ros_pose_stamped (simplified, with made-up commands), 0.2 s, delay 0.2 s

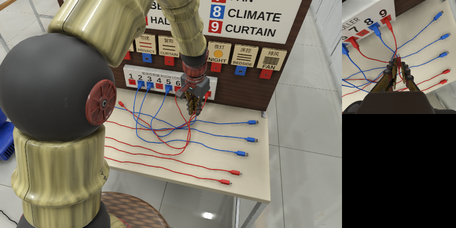R 608 -154 124, 9 -6 -99, -48 -87 1, 12. Camera -42 -175 820, 66 12 -74, 17 -99 -1
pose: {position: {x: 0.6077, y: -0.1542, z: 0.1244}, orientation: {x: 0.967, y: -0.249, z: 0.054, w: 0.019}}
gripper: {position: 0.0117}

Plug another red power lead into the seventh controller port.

pose: {position: {x: 0.6561, y: -0.1155, z: 0.1178}, orientation: {x: 0.993, y: -0.103, z: 0.054, w: 0.007}}
gripper: {position: 0.0001}
